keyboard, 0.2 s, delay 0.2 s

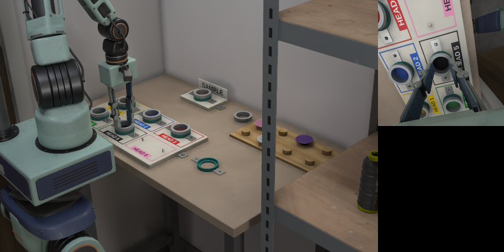R -234 818 1624, 1 100 0, -75 1 -66, 36. Base. Camera 876, -2 47 88, 100 5 0

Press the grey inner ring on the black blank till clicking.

> f9 s1
